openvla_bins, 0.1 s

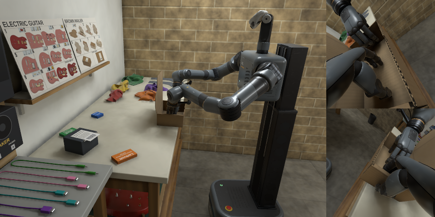R 100 -9 1645, -1 93 37, -18 36 -92, 8, tips 17 38 122, 25 62 125, 6 63 123, -14 64 121. L 62 61 1505, -10 92 37, -1 37 -93, 69, tips 16 -2 124, 27 -85 124, 6 -91 124, -17 -92 121. Base. Camera 1465, 2 -93 -37

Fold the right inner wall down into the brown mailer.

125 117 122 131 130 128 32 128 127 129 128 130 128 128 129 128 128 129 129 128 128 128 128 128 128 189 128 128 128 128 128 128 128 128 128 128 128 128 128 128 128
